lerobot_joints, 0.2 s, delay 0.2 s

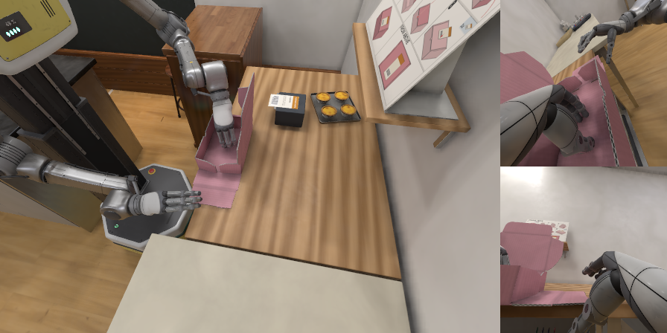R joints -15 2 -15 82 -8 29 38, 518 -159 839, 74 52 -43, 61 -26 75, 104, tips 9 -10 133, 24 107 136, 7 113 135, -12 113 131. L joints 21 33 -49 104 40 -53 -12, 544 101 839, 9 3 -100, -43 90 -1, 37, tips 14 -24 134, 25 -78 135, 6 -77 135, -11 -78 131. Torso joints 874. Base. Camera 812 -436 1478, -18 55 -81, 96 27 -3
{"right_j1.pos": -14.6, "right_j2.pos": 2.5, "right_j3.pos": -15.2, "right_j4.pos": 81.7, "right_j5.pos": -8.5, "right_j6.pos": 29.0, "right_j7.pos": 37.7, "right_grip.pos": 100, "right_thumb_x.pos": 8.8, "right_thumb_y.pos": -9.9, "right_thumb_z.pos": 133.1, "right_index_x.pos": 24.4, "right_index_y.pos": 107.3, "right_index_z.pos": 136.3, "right_middle_x.pos": 6.7, "right_middle_y.pos": 113.0, "right_middle_z.pos": 135.2, "right_ring_x.pos": -11.6, "right_ring_y.pos": 113.4, "right_ring_z.pos": 130.9, "left_j1.pos": 21.1, "left_j2.pos": 33.3, "left_j3.pos": -48.8, "left_j4.pos": 104.4, "left_j5.pos": 39.9, "left_j6.pos": -53.3, "left_j7.pos": -12.4, "left_grip.pos": 36, "left_thumb_x.pos": 14.2, "left_thumb_y.pos": -24.3, "left_thumb_z.pos": 134.3, "left_index_x.pos": 25.1, "left_index_y.pos": -78.2, "left_index_z.pos": 135.3, "left_middle_x.pos": 6.2, "left_middle_y.pos": -77.4, "left_middle_z.pos": 135.2, "left_ring_x.pos": -11.3, "left_ring_y.pos": -78.5, "left_ring_z.pos": 130.9, "t1.pos": 874.2, "forward.pos": 0.0, "left.pos": 0.0, "turn_left.pos": 0.0}

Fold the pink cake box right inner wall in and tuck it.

{"right_j1.pos": -10.7, "right_j2.pos": 2.7, "right_j3.pos": -14.6, "right_j4.pos": 81.6, "right_j5.pos": -7.8, "right_j6.pos": 25.2, "right_j7.pos": 38.9, "right_grip.pos": 100, "right_thumb_x.pos": 8.8, "right_thumb_y.pos": -9.7, "right_thumb_z.pos": 133.0, "right_index_x.pos": 24.8, "right_index_y.pos": 112.0, "right_index_z.pos": 134.7, "right_middle_x.pos": 6.7, "right_middle_y.pos": 113.1, "right_middle_z.pos": 135.2, "right_ring_x.pos": -11.6, "right_ring_y.pos": 113.5, "right_ring_z.pos": 130.9, "left_j1.pos": 21.0, "left_j2.pos": 33.0, "left_j3.pos": -49.2, "left_j4.pos": 103.1, "left_j5.pos": 40.0, "left_j6.pos": -52.5, "left_j7.pos": -13.1, "left_grip.pos": 41, "left_thumb_x.pos": 14.2, "left_thumb_y.pos": -23.2, "left_thumb_z.pos": 134.2, "left_index_x.pos": 26.8, "left_index_y.pos": -86.7, "left_index_z.pos": 136.4, "left_middle_x.pos": 6.2, "left_middle_y.pos": -77.3, "left_middle_z.pos": 135.3, "left_ring_x.pos": -11.4, "left_ring_y.pos": -78.4, "left_ring_z.pos": 130.9, "t1.pos": 873.4, "forward.pos": 0.0, "left.pos": 0.0, "turn_left.pos": 0.0}
